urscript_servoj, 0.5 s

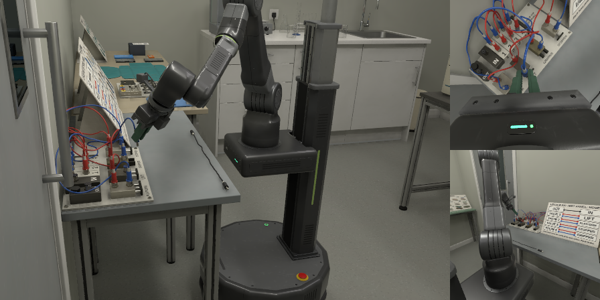R joints -50 42 78 -38 69 113, 547 301 150, 41 -42 -81, -72 -70 0, 11. Torso joints 364. Base. Camera 650 1490 590, -27 -89 -38, -96 28 4
servoj([-0.8734, 0.7259, 1.3644, -0.6676, 1.2111, 1.9684])
rq_move(229)
set_torso([0.364])
set_base([0.000, 0.000, 0.0000])

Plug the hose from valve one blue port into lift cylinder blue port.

servoj([-0.8400, 0.8317, 1.4412, -0.8911, 1.1229, 2.1360])
rq_move(254)
set_base([0.000, 0.000, 0.0002])
